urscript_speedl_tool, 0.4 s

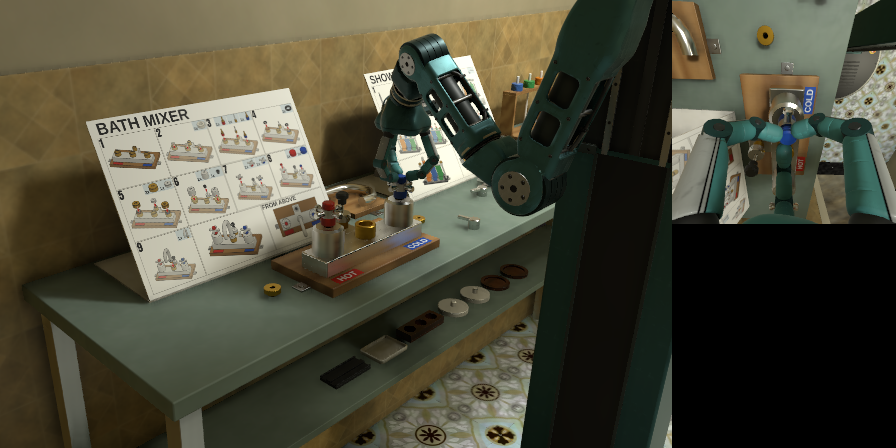R 122 397 1182, 0 100 0, 30 0 -95, 15, tips 0 -11 135, 15 9 136, -16 9 136. Base. Camera 526, 0 38 92, 100 -1 0

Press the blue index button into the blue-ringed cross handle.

speedl(in_tool([0.000, 0.000, 0.007, 0.00, 0.00, 0.00]), a=5)
rq_move(254)
set_thumb([0.000, 0.000, 0.000])
set_index([0.000, 0.003, 0.000])
set_middle([0.002, 0.000, 0.000])
set_base([0.000, 0.000, 0.000])
